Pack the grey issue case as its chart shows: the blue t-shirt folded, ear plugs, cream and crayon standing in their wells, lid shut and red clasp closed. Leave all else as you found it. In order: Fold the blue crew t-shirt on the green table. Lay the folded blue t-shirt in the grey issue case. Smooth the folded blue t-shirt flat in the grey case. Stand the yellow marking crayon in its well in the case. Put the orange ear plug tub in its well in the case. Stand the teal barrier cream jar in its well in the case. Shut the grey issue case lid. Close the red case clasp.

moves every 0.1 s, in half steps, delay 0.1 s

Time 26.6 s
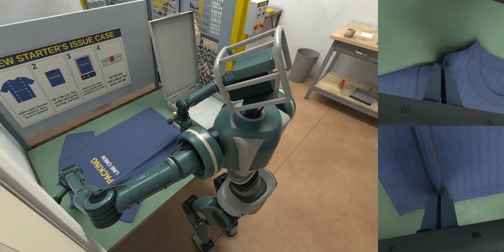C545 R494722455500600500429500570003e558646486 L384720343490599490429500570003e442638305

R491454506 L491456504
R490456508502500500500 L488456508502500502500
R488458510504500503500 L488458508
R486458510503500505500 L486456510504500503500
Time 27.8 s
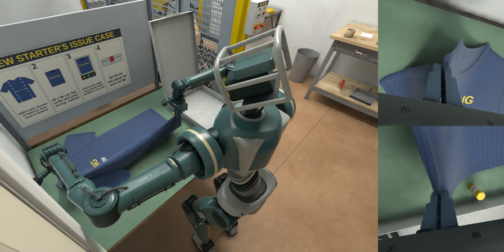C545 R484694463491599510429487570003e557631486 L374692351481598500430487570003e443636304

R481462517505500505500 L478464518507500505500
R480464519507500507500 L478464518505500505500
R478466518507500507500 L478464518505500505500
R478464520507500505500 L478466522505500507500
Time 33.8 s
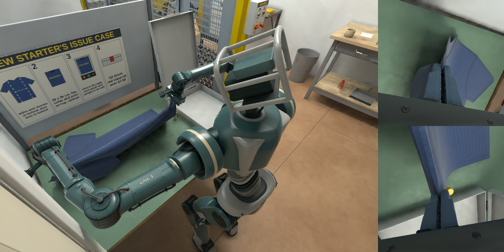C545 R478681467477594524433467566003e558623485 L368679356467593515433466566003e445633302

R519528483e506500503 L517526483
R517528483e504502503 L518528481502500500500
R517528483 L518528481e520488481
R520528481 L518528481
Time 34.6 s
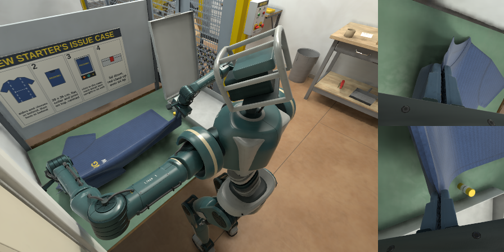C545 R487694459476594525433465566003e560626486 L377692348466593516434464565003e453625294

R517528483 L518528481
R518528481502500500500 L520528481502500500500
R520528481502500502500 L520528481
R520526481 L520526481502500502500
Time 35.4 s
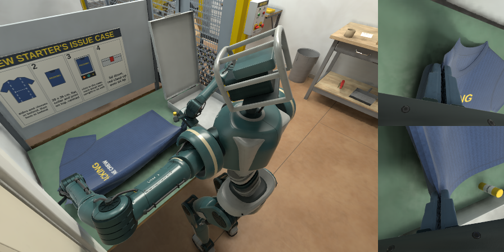C545 R495706451474593527434463565003e559633487 L385704339464592518434462565003e458620291

R520526479 L520526479504500503500
R520526479504500503500 L520526479
R520526479 L520524479502500502500
R522524480502500502500 L522524480502500502500
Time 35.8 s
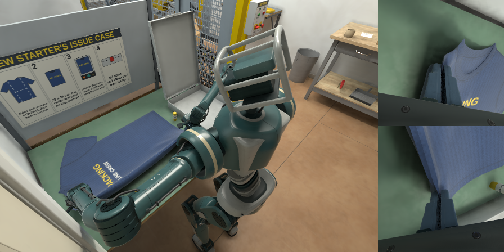C545 R500712446473592529434460564003e557636486 L389710335463591520435459564003e461618289

R522522480502500502500 L522524480502500502500
R522522480 L522522478
R522522478502500500500 L522520478502500500500
R522520478 L522518478
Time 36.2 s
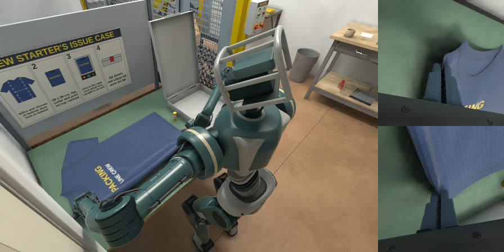C545 R504717441471591530435459564003e556640485 L394716330461590521435458564003e462617289

R522518478 L523518476e512500492
R525518476 L525518476
R525516476 L524514478
R520512479 L520512479
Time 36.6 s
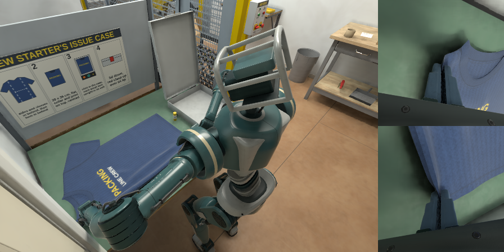C545 R510721436471591530435458564003e553645483 L399720325461590521436457563003e465616287

R513508486 L515508484
R507504493 L507504493
hold
hold
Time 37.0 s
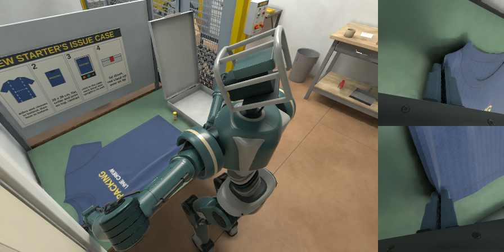C545 R513723433472591530435458564003e552647482 L403722322461590521436457563003e466615287

hold
L500500500
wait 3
R500500500500500500514 L500500500500500500514
R500500500500500500512 L500500500500500500512
hold
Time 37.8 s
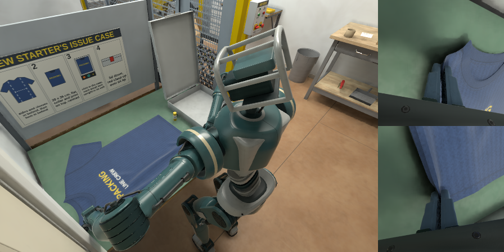C545 R513723433472591530435459564006e552647482 L403722322462590521435457563009e466615287

hold
R500500500500500502509 L500500500500500500511
hold
R500500500500500500500
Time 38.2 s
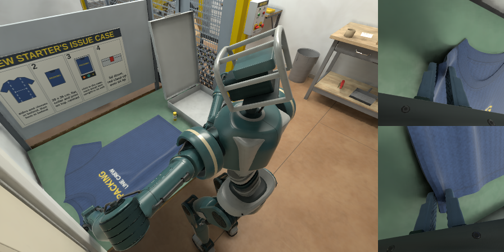C545 R513723433471591530435458564018e552647482 L403722322462590521435457563020e466615287

hold
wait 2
R500498498 L500498500
R503494496500500500503 L503494496500500500503
R507490495 L505488493
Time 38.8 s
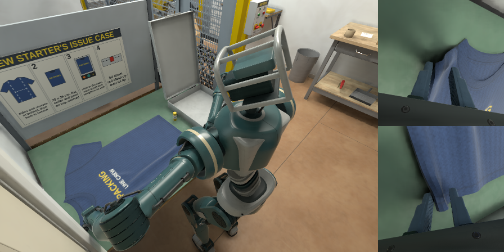C545 R513723433471591530435458564026e552647482 L403722322462590521435457563026e466615287

R507482493e494486497 L507482493
R505474495500500500504 L505474495500500500503
R503464496 L503466496
R500458500500500500511 L500458502500500500511
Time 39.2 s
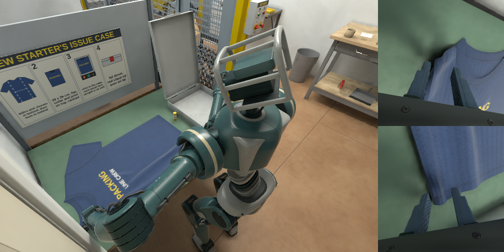C545 R514719432471591530435458564033e551644482 L404718321461590521435457563032e469613286

R495454507 L492452509
R490454512500502498508 L488454512500500500509
R485462516 L485464516
R487474514500500500500 L485474514
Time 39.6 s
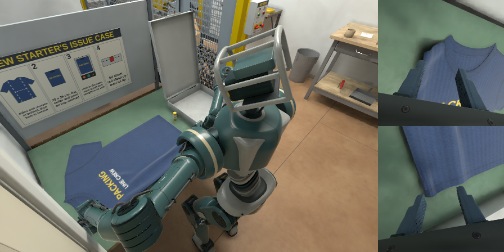C545 R513709433471591530435458564050e553638483 L403708322461590521435457563050e474610284

R492488509
L498496502
hold
hold
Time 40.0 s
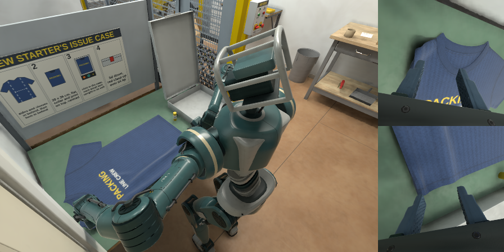C545 R511706435471591530435458564050e555636484 L401704324462590521435458564050e474609285

R475500526498500498500 L475502526498500498500
R448500552495500495500 L450504550494500497500
R440502560493500495500 L443506559493500495500
R445504557492500497500 L445504555493498495500
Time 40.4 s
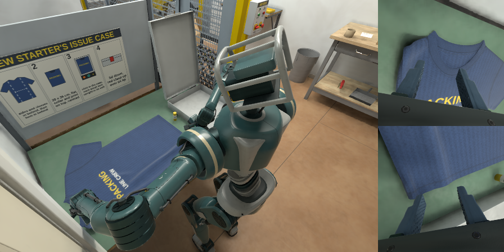C545 R506706440473592529435461565050e557635486 L395704329463591519435460564050e468611287

R448504554492500497500 L450504552494498497500
R448504552495500495500 L452506550494500497500
R451506548495500495500e494496497 L453506548493500495500
R453506544492500497500e494500497 L453508546493500495500e472524521
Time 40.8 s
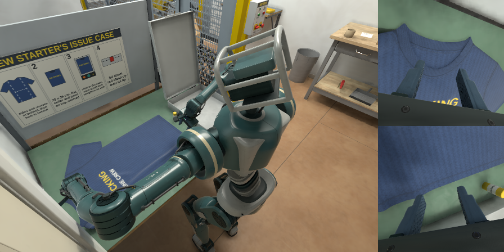C545 R494707453476594524433466566050e560636487 L384705341466593515433465566050e455620293

R456506543492500497500 L457508545492500497500e457558533
R460508542493498495500 L460508542492500497500
R461508538495498495500 L458504541494500497500
R463508536494500497500 L463508536492500497500
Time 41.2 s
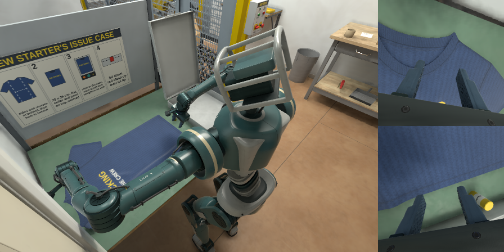C545 R484708463480596519432473568050e558637486 L374707351470595510432471567050e446632301

R465506534494500497500 L465510536492500497500
R468508533493500495500 L468508533492500497500
R470510529493500495500 L470508531495500495500
R473508528494500497500 L473508528495500495500
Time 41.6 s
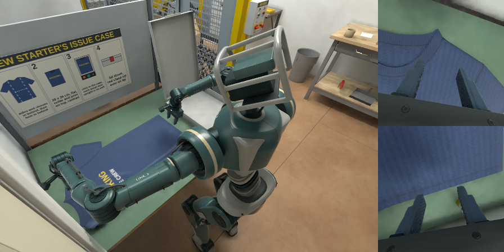C545 R476710470484598514431479569050e554640484 L366709359473596505431477569050e439643311

R473506524494500497500 L475508526492500497500
R476508522495500495500 L477508524492500497500
R480508521495500495500 L480508523492500497500
R480508519492500497500 L482506519492500497500
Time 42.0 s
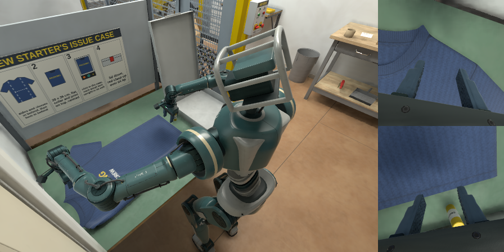C545 R470712476487599509430484570050e549643480 L361710364477597500430483569050e435651322

R483506517492500497500 L483506517492500497500
R485506514495500495500 L483506513494500497500
R488506512495500495500 L488506512494500497500
R490506510494500497500 L490504510492500497500
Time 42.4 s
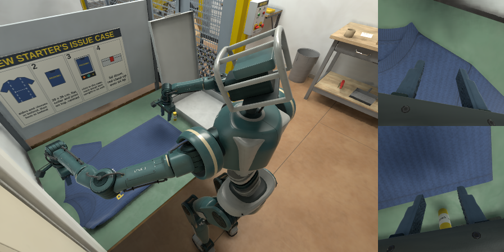C545 R466713480491599504430490570050e544645476 L357712368480598495429489570050e432654332

R493504507494500497500 L492504509493500495500
R493502503493500495500 L493502505493500495500
R495502503493500495500 L495502503492500497500
R500502502495500495500 L498500502494500497500
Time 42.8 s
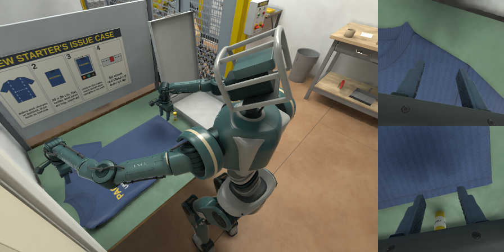C545 R464714482494600499429496571050e540647471 L355713370484598490429496570050e431655342

L500500500496500497500
R500500500
hold
hold
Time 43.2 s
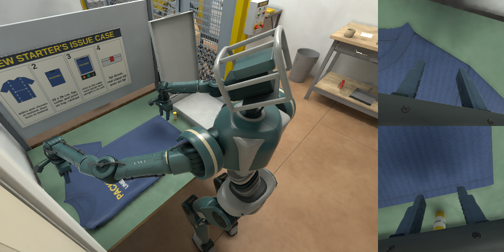C545 R464715482496600497429499571050e538648469 L355713370486598487429499571050e430654345

R500502500
R500510500e500510500 L500510500e500508498
R500526500e500526500 L500526500e500524498
R500540500e500538500 L500540500e500538500
R500542500e500540500 L500542500e500540500
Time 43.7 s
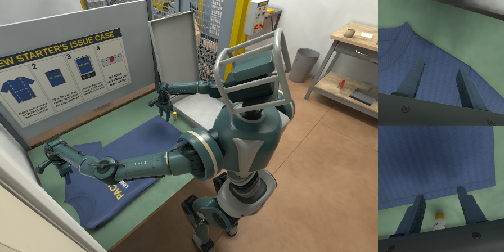C545 R464718482496600497429499571050e538650469 L355716370486598487429499570050e430657345

R500532500e502534502 L500534500e500536500
R500518500e502520502 L500518500e500522500
R500504500 L500504500
hold
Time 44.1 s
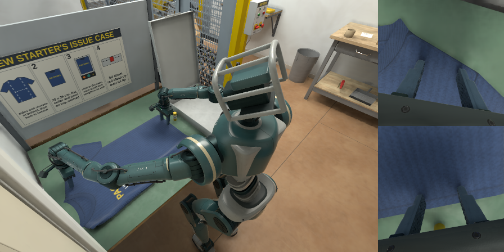C545 R464725482496600497429499571050e538658469 L355723370486598487429499570050e430664345

hold
hold
R500502500
R500504500 L500502500
R500508500 L500504500
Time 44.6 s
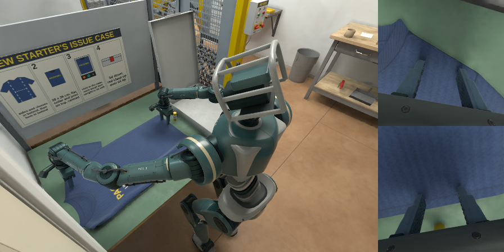C545 R464725482496600497429499571050e538657469 L355723370486598487429499570050e430664345

R500508500 L498506500
R500508500 L498506500
R500508500 L498504500
R500508500 L500506500
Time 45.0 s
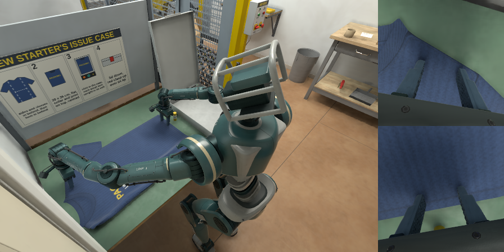C545 R464726482496600497429499571050e538658468 L355724370486598487429499570050e430665346

R498506500 L500506500
R498508500 L500506500
R500510500 L498506498
R500510500 L498506500
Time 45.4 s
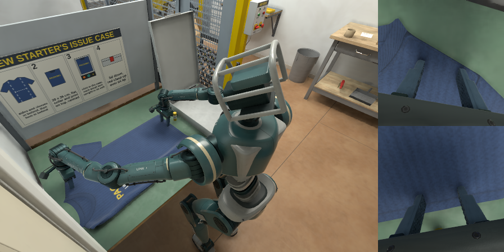C545 R464727482496600497429499571050e537659468 L355725370486598487429499570050e430665346

L498506500
L498508500
hold
hold
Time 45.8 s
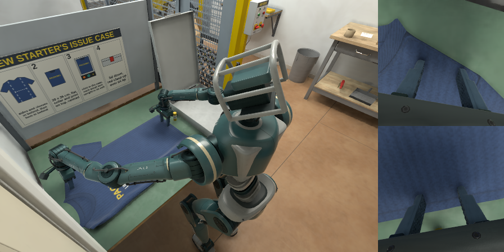C545 R464728482496600497429499571050e537659467 L355726370486598487429499570050e430665347

hold
R500508500
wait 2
R500508500498500500494 L500506500500500500494
R502508498 L500506498
R503510496500500500490 L503508496500500500494
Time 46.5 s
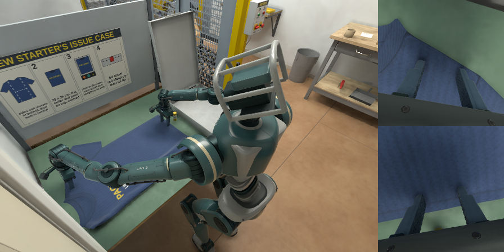C545 R464727482496600497429499571049e537659467 L355726370486598487429499570045e430665347

R505510497 L503508494
R505508495500500500494 L503508494500500500495
R505508495 L505508495
R505510497498500500496 L503508494498498500495
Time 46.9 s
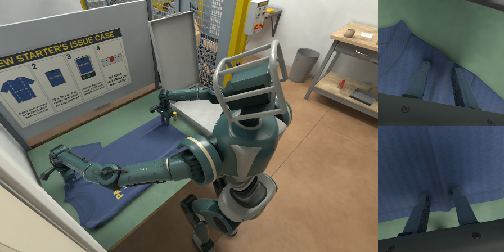C545 R464727481496600497429499571034e538659469 L355726369486598488429499571034e431665344

R505510495 L503508494
R505508497500500500494 L503508494500500500495
R505508495 L505508495
R505510497500500498496 L505508495500500500495
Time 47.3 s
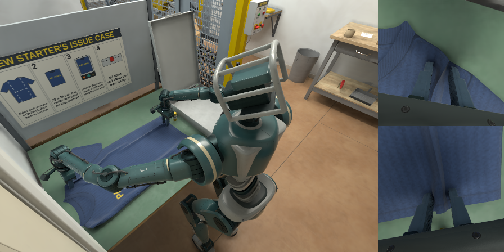C545 R465727480495600497429499570024e540659471 L356726368486598487429499570024e431666342

R505510495498500498500 L505508495
R505508495498500500494 L503508494500500500495
R507508495 L505508493
R507510497500500498496 L505508495498500498495
